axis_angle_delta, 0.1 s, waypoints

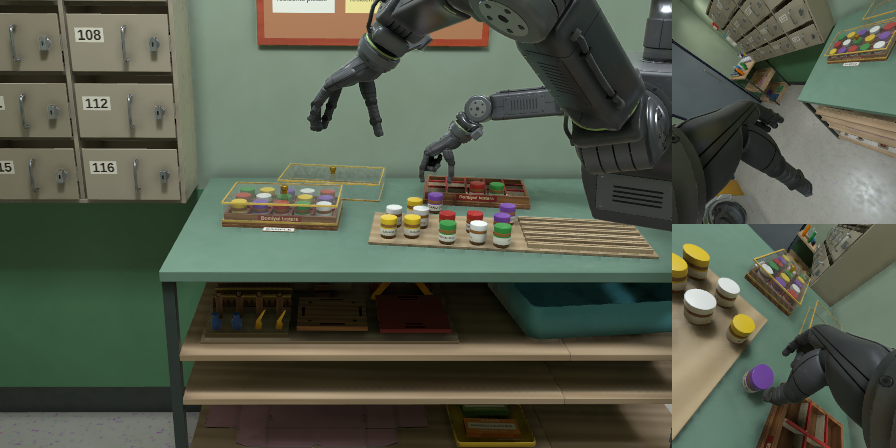R 573 -421 88, 0 0 -100, 93 37 0, 35, tips 12 7 105, 13 73 106, 5 36 68, -8 34 55, -18 33 50. L 462 236 349, 0 0 -100, -100 0 0, 81, tips 13 10 103, 18 -89 104, 3 -90 105, -11 -90 102, -24 -88 86. Base. Camera -62 1192 581, 47 -82 -34, -87 -50 1

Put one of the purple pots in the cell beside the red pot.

right position: 0.0 0.0 0.0; rotation: -0.86 -0.51 0.02 0.7; gripper: 8.1; thumb: 0.0 -1.6 -0.1; index: 0.6 1.5 -0.1; middle: 0.1 4.9 3.8; ring: 0.0 0.0 0.0; little: 0.0 0.0 -0.1
left position: 0.0 0.0 0.0; rotation: -0.51 -0.86 0.03 0.1
base: 0.0 0.0 0.0
